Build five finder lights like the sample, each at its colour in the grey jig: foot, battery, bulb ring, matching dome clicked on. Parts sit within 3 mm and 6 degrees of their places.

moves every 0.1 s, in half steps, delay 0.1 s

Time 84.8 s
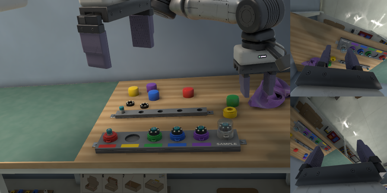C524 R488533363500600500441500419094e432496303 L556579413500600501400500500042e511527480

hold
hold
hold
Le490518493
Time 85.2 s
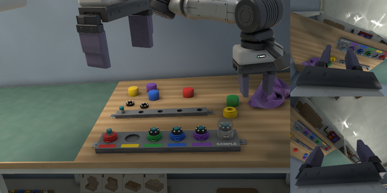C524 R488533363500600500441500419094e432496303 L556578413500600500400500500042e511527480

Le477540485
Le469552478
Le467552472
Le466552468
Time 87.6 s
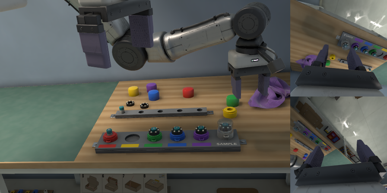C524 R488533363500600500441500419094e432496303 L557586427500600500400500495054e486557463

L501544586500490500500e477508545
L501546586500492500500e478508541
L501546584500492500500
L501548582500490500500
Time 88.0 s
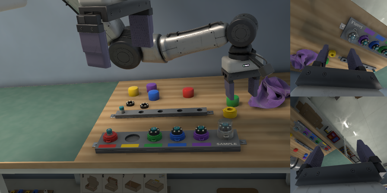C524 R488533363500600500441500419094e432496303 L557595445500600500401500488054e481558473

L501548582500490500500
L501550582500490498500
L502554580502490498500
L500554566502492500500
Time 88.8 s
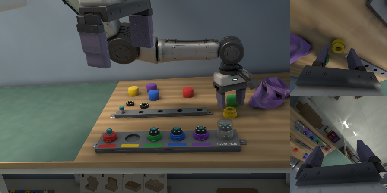C524 R488533363500600500441500419094e432496303 L558616473500600500403500477054e478558484

hold
hold
hold
hold
L500512500500502500500
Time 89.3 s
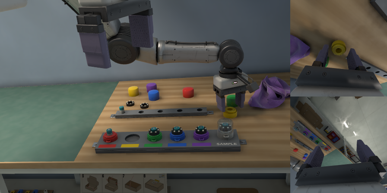C524 R488533363500600500441500419094e432496303 L558618474500600500403500477054e478558484

L500524502500504500500
L500526502500504500500
L500518500
L500508500
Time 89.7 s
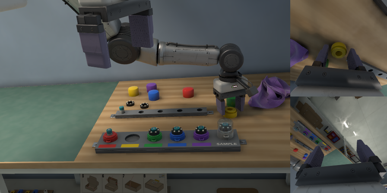C524 R488533363500600500441500419094e432496303 L558622474500600500402500479054e479558483

hold
hold
hold
Le507488522
Le512480539
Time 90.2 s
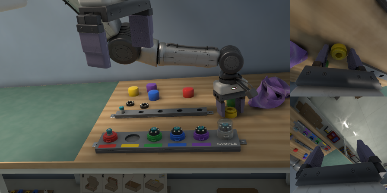C524 R488533363500600500441500419094e432496303 L558623474500600500402500479054e479558483

Le516476545
Le516474541
Le518472537
Le518472535
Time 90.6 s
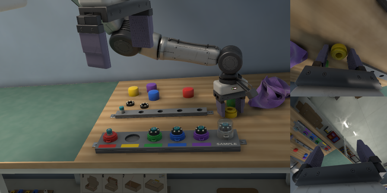C524 R488533363500600500441500419094e432496303 L558623474500600501402500479054e481553491

hold
hold
hold
hold
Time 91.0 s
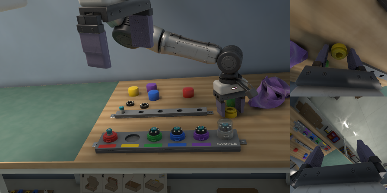C524 R488533363500600500441500419094e432496303 L558623474500600500402500479054e484549496

hold
L500500500500500500484
hold
hold
hold
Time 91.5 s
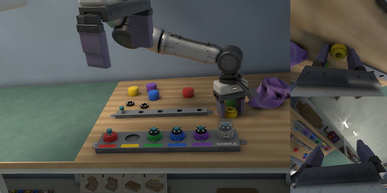C524 R488533363500600500441500419094e432496303 L558623474500600500402500479054e484550495

hold
hold
hold
hold
L498494500500494500500
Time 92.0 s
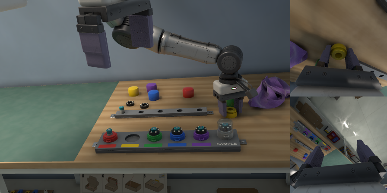C524 R488533363500600500441500419094e432496303 L558623474500600500402500479043e484550495

L490478497500478500500
L474462493500460500500
L447450483500440500500
L421452474500426502500
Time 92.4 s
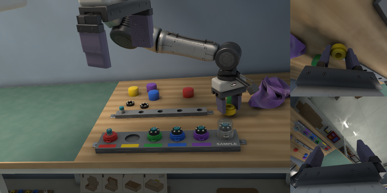C524 R488533363500600500441500419094e432496303 L555619473500600500407501464043e481550498

L406462467500420502500
L400476464500420502500
L398486464500420500500
L396492464500418500500
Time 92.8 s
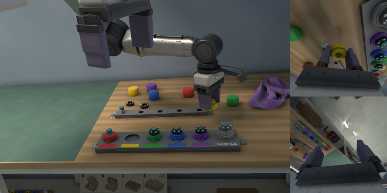C524 R488533363500600500441500419094e432496303 L537610467500600500439500420043e464557502

L394498464498418500500
L394502462498420502500
L396502464500420502500
L396500464500420502500
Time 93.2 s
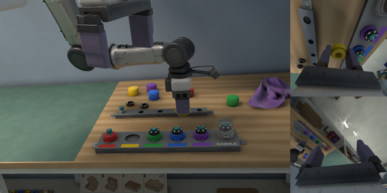C524 R488533363500600500441500419094e432496303 L515609460500600500494500400043e442565495

L396502464500420500500
L398502464500420500500
L398502462500420500500
L406504467500424502500
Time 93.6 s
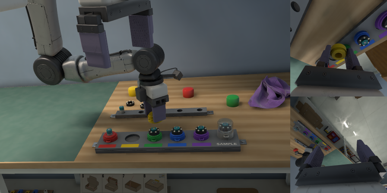C524 R488533363500600500441500419094e432496303 L494609452500600500550500413043e417569480

L425514474500438502500e413480435
L451520483502458500500e447484473
L478522493502480500500e480492505
L494518500e499498516
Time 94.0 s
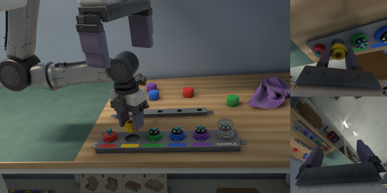C524 R488533363500600500441500419094e432496303 L477612447500600500583500444043e398565467

Le503500512
hold
hold
hold
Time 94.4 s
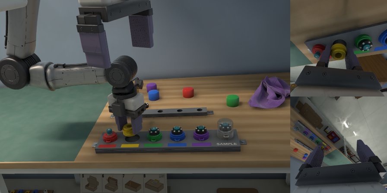C524 R488533363500600500441500419094e432496303 L477614447500600500584500446043e398565469

hold
hold
L502500498
hold
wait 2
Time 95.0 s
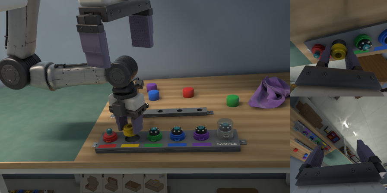C524 R488533363500600500441500419094e432496303 L477614447500600500584500446043e399565469

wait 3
L502512500
L504524500
L504528500
L500522500
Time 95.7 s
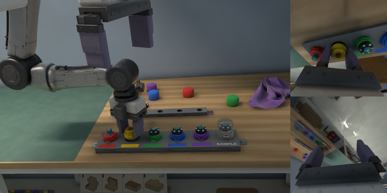C524 R488533363500600500441500419094e432496303 L477617447499600500584501446043e399566469

L500516502
L500510500
L500506500
hold
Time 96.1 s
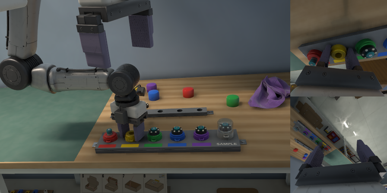C524 R488533363500600500441500419094e432496303 L478620447500600500584500446043e400566469

hold
hold
L500500500500500500511
hold
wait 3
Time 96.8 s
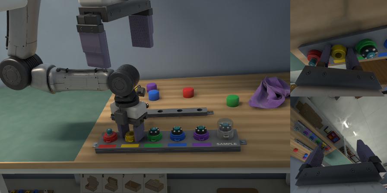C524 R488533363500600500441500419094e432496303 L477620447500600500584500446045e399566469

hold
L500496500
L500480502
L497464510
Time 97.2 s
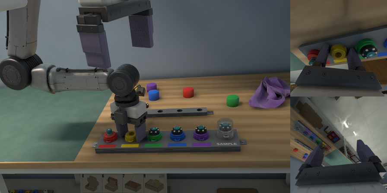C524 R488533363500600500441500419094e432496303 L477620447500600500584500446054e399566469

L490458539
L484462571
L479476593
L477488597
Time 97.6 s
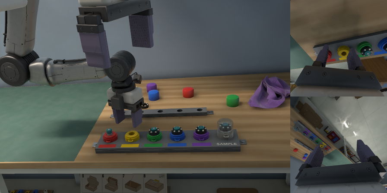C524 R488533363500600500441500419094e432496303 L475611457500600500584500446054e396564473

L477496597e470470562
L477500597e472468563
L476500599
L477502593
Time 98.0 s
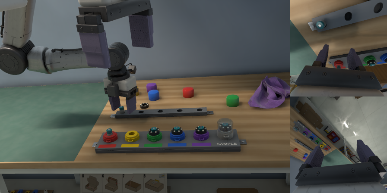C524 R488533363500600500441500419094e432496303 L469611480500600500584500446054e389556489

L482506579
L487512561
L492516534
L497516510
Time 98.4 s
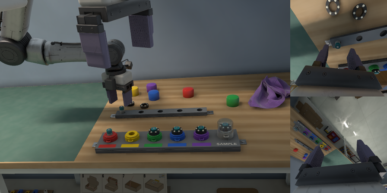C524 R488533363500600500441500419094e432496303 L467612493500600500584500446054e386552495

L500512500
hold
L500500500
hold
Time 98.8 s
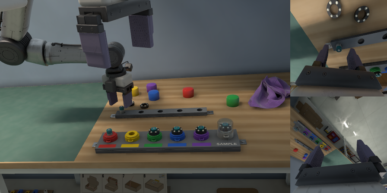C524 R488533363500600500441500419094e432496303 L466614493500600500584500446054e386552495

hold
hold
L500514500500500500473
L500526502
L500526502
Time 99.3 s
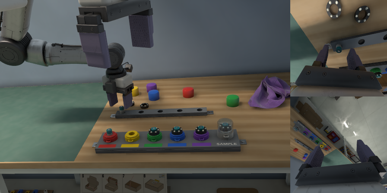C524 R488533363500600500441500419094e432496303 L466616493499600500584501446054e387552494

L500516500
L500508500
hold
hold
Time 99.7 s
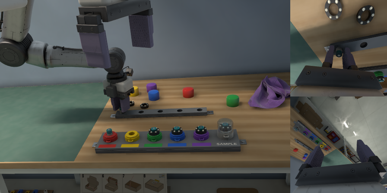C524 R488533363500600500441500419094e432496303 L466619493500600500584500446027e387553494

hold
hold
hold
L500500500500500500485
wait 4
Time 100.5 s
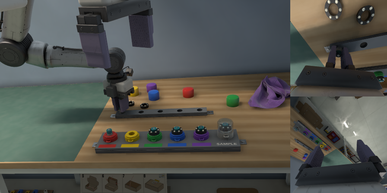C524 R488533363500600500441500419094e432496303 L467619493500600500584500446016e387553494

hold
L500490500
L500470500
L503454486
L510444459
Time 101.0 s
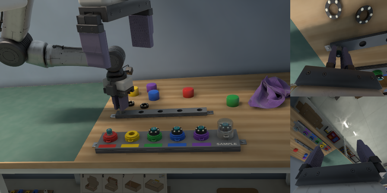C524 R488533363500600500441500419094e432496303 L466616493500600500584500446016e387553494

L516450431
L521466413
L521482409
L521490405
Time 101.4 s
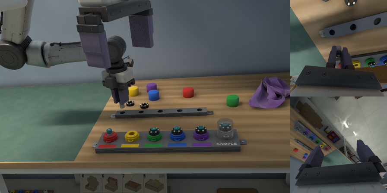C524 R488533363500600500441500419094e432496303 L469607481500600500584500446016e388556490

L521496405
L521500405498500500500e531528452
L521502409
L521502417
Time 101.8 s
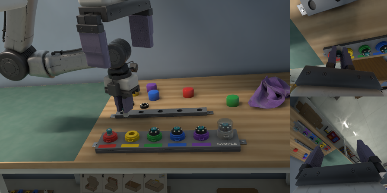C524 R488533363500600500441500419094e432496303 L474605461500600500584500446016e394562479

L516506435
L508514462
L503518486
L500514496
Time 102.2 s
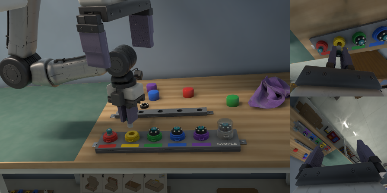C524 R488533362500600500441500419094e432496303 L477607447500600500584500446016e399565471

L500508498
hold
hold
hold
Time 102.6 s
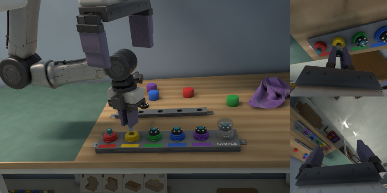C524 R488533363500600500441500419094e432496303 L477609447500600500584500446016e399565470

L502508500
L502516498
L502524498
L500528500
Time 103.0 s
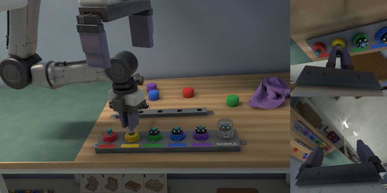C524 R488533363500600500441500419094e432496303 L477611446500600500584500446016e399566470

L500526500
L500520500
hold
hold
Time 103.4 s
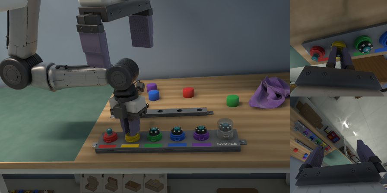C524 R488533363500600500441500419094e432496303 L477616446500600500584500446016e399566470

L500500500
hold
hold
hold
L500500500500500500526
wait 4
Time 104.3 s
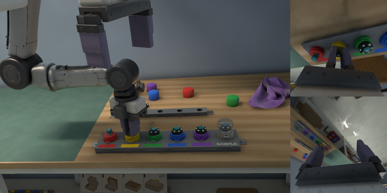C524 R488533363500600500441500419094e432496303 L477616446500600500584500446017e399566470

hold
hold
hold
L501498510
